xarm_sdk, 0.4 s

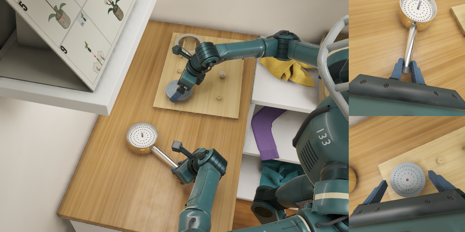R 552 -251 50, 43 -2 -90, -4 -100 1, 110. L 459 45 21, 52 -25 -81, -43 -90 0, 22. Base. Camera 283 620 1077, 19 -58 -80, -95 -31 0
right.set_servo_cartesian([551.8, -250.8, 50.0, 179.6, -25.7, -2.3])
right.set_gripper_position(848)
left.set_servo_cartesian([459.5, 44.8, 21.3, 179.7, -35.5, -25.1])
left.set_gripper_position(172)
base.move(0.0, 0.0, 0.0)

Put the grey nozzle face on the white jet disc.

right.set_servo_cartesian([551.8, -250.4, 41.1, 179.6, -25.8, -2.3])
left.set_servo_cartesian([459.6, 44.8, 21.3, 179.9, -35.5, -25.2])
left.set_gripper_position(0)
base.move(-0.2, 0.0, 0.0)
